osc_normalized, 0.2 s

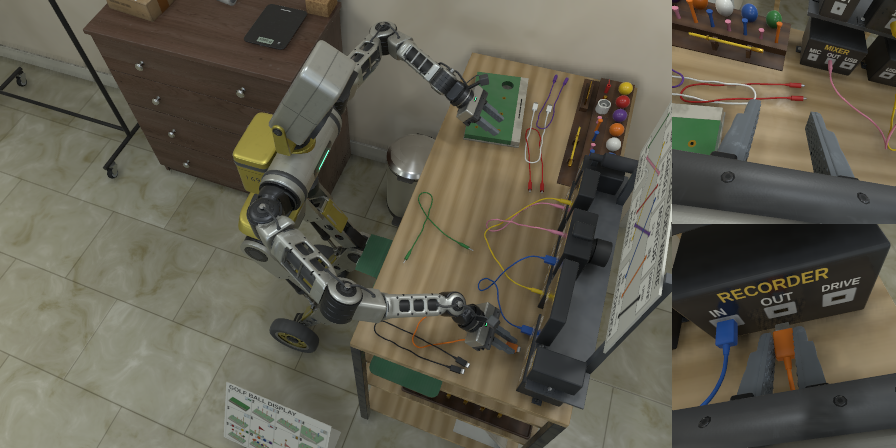R 710 -244 866, 82 -1 -57, -2 -100 0, 19. L 513 347 1006, 82 -2 -57, -2 -100 0, 45. Base. Camera 582 -847 2292, -26 47 -84, 93 37 -7

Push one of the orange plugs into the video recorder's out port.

[0.016, -0.002, -0.001, 0.000, 0.000, 0.000, 1.00, 0.000, 0.000, 0.000, 0.000, 0.000, 0.000, 0.19, 0.000, 0.000, 0.000]
